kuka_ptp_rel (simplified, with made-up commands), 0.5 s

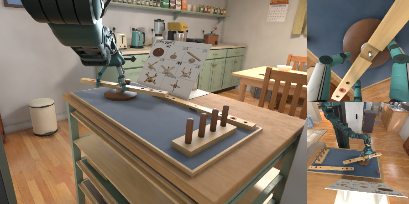R joints -75 62 43 -24 -68 -145, 297 616 67, 5 4 -100, -75 -66 -7, 118, tips 0 -28 152, 75 43 152, -75 44 151. Torso joints 592. Base. Camera 68 -366 332, 38 86 -34, 92 -39 4

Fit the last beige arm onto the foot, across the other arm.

PTP_REL {A1 1.08, A2 -0.55, A3 7.44, A4 1.30, A5 -6.09, A6 -3.47}
GRIP(117.4)
SET_thumb({thumb_x 0.0, thumb_y 1.4, thumb_z 0.1})
